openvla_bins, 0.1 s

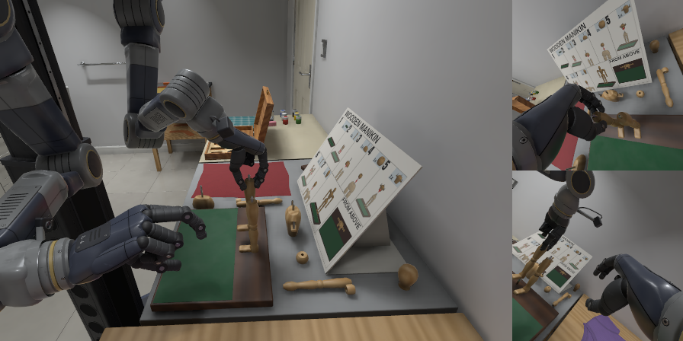R -106 113 407, 72 42 56, 57 -82 -12, 50, tips 15 15 125, 24 79 126, 6 79 125, -10 40 66, -21 39 60. L -13 27 618, 3 89 46, -86 26 -44, 16, tips 16 -29 124, 24 -59 125, 5 -62 125, -10 -43 56, -22 -41 51. Base. Camera 491, -3 -89 -46

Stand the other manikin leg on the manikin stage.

128 128 128 128 128 128 132 128 128 128 128 128 128 128 128 128 128 128 128 128 128 128 129 129 128 130 131 129 4 128 128 128 128 128 128 128 128 128 128 128 128 128 128 128 128 128 128
